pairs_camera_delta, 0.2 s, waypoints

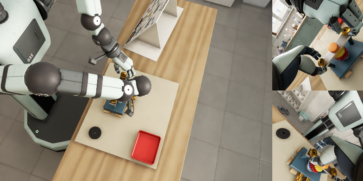R -91 35 868, -7 43 90, -92 -37 10, 34, tips 12 17 104, 21 63 105, 5 63 106, -8 35 49. L -54 -71 921, -6 44 90, -90 -41 13, 35, tips 12 -15 105, 20 -63 106, 5 -63 105, -9 -36 49. Base. Camera 936, 5 -43 -90

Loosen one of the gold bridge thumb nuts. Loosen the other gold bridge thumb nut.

R: position x=+0 y=-2 z=-1 rotation rx=-1.6 ry=+11.0 rz=+23.2 grip=+3 thumb thumb_x=+0 thumb_y=-1 thumb_z=+0 index index_x=-1 index_y=+2 index_z=+0 middle middle_x=+0 middle_y=+1 middle_z=-1 ring ring_x=+0 ring_y=-1 ring_z=+4 | L: position x=+0 y=-2 z=+0 rotation rx=-1.7 ry=+11.4 rz=+23.0 grip=+2 thumb thumb_x=+0 thumb_y=+1 thumb_z=+0 index index_x=+0 index_y=-1 index_z=+0 middle middle_x=+0 middle_y=-2 middle_z=+0 ring ring_x=+0 ring_y=+1 ring_z=+4 | base forward=+0 left=+0 turn_left=+0.0
